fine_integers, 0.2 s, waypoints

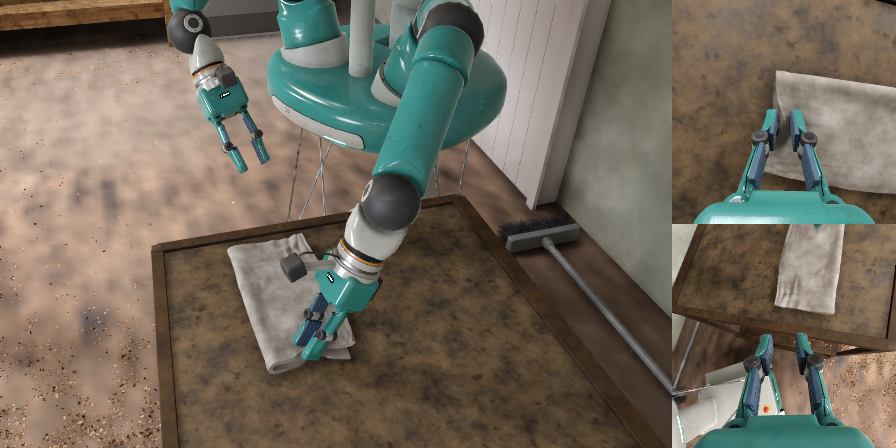R 506 149 841, 7 68 -73, 95 -26 -15, 28. L 666 446 747, 45 -17 -88, -36 -93 0, 16. Camera 1097 881 1421, -59 -53 -61, -68 73 2
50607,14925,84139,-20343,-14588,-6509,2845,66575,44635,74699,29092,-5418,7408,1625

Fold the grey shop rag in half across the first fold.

50667,14954,84114,-20346,-14585,-6499,2846,66304,44094,74245,29172,-5441,7229,1052
